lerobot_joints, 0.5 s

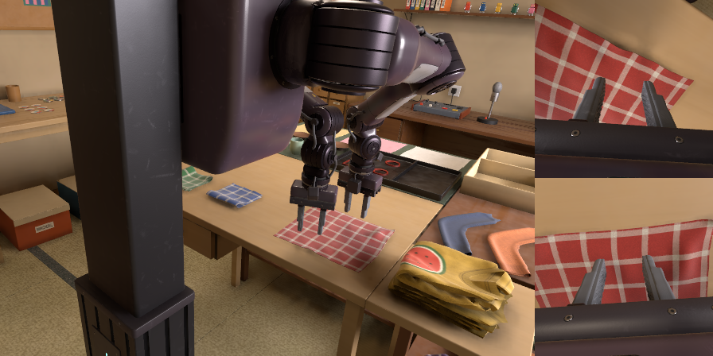R joints 86 6 -127 62 -51 7 -29, 568 -68 824, 10 0 -100, 2 -100 0, 41. L joints 83 2 -119 90 -62 -10 21, 385 -29 829, 5 1 -100, -39 92 -1, 41. Torso joints 799. Base. Camera -387 -456 1332, 74 55 -39, 62 -78 6
{"right_j1.pos": 85.8, "right_j2.pos": 6.2, "right_j3.pos": -126.9, "right_j4.pos": 62.5, "right_j5.pos": -51.3, "right_j6.pos": 7.4, "right_j7.pos": -28.9, "right_grip.pos": 37, "left_j1.pos": 82.9, "left_j2.pos": 2.0, "left_j3.pos": -118.6, "left_j4.pos": 89.9, "left_j5.pos": -61.7, "left_j6.pos": -10.1, "left_j7.pos": 21.2, "left_grip.pos": 37, "t1.pos": 798.9, "forward.pos": 0.0, "left.pos": 0.0, "turn_left.pos": 0.0}

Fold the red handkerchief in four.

{"right_j1.pos": 84.3, "right_j2.pos": 2.9, "right_j3.pos": -127.3, "right_j4.pos": 57.6, "right_j5.pos": -51.1, "right_j6.pos": 8.1, "right_j7.pos": -29.5, "right_grip.pos": 37, "left_j1.pos": 83.7, "left_j2.pos": -4.0, "left_j3.pos": -122.3, "left_j4.pos": 89.6, "left_j5.pos": -59.1, "left_j6.pos": -11.6, "left_j7.pos": 12.2, "left_grip.pos": 37, "t1.pos": 797.6, "forward.pos": 0.0, "left.pos": 0.1, "turn_left.pos": 0.0}
